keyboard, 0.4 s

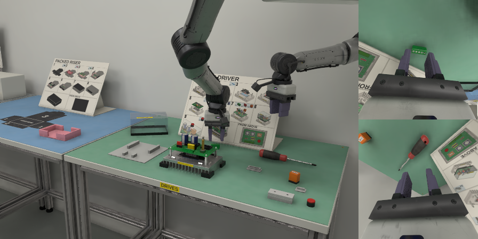R 364 317 1212, 0 100 0, -45 0 89, 35. L 151 448 1305, 0 100 0, -100 0 4, 35. Base. Camera 1349, 0 28 96, 100 -1 0

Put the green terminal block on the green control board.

L> d1 f2
